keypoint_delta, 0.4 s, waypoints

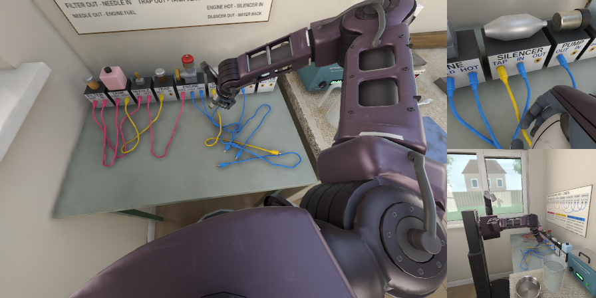R -35 454 417, -55 83 -9, 52 42 74, 7, tips 15 26 90, 15 54 92, 5 36 62, -8 34 55, -18 33 50. Base. Head -19 62. Camera 524, 0 88 47, 100 0 0

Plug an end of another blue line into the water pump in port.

R508494475540515465518508476t500499500i500500500m500500500r500500500l500500500 B500500500 E501500
